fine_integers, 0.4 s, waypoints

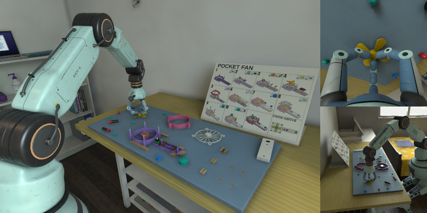R 513 254 27, 0 1 -100, 3 100 1, 15, tips 0 -16 133, 13 7 133, -14 7 133. Base. Camera -111 -498 441, 67 64 -37, 67 -74 -6
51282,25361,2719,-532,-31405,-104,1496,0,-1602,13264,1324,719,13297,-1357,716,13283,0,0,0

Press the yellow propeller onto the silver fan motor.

51227,25340,2994,-533,-31402,-102,3,0,-1361,13076,772,501,12994,-813,495,12989,8,0,0
